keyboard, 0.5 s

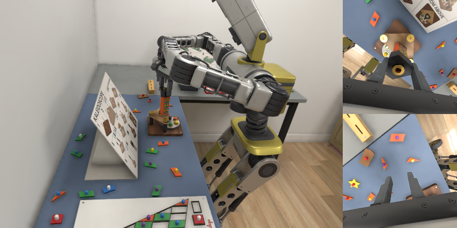R -7 524 1304, 0 100 0, 97 0 -23, 34. L 12 474 1049, -1 100 0, -60 -1 80, 48. Base. Camera 675, 4 49 87, 100 -9 0

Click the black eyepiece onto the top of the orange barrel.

L> a3 x10
